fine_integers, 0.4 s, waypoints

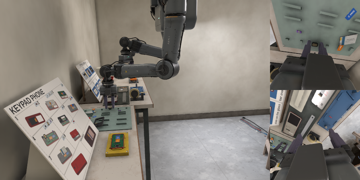R 284 -242 975, 0 0 -100, -71 -71 0, 94. L 391 58 828, 0 0 -100, 100 1 0, 30. Base. Camera 265 1272 1213, -2 -97 -24, -100 3 -5
28440,-24174,97547,28995,-12030,27,9400,39144,5840,82805,-22128,-22245,-12,2963,0,0,0

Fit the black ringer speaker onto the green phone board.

28437,-24180,97548,28994,-12030,26,9400,39175,5847,82832,-22129,-22254,-21,1963,-5,1,0
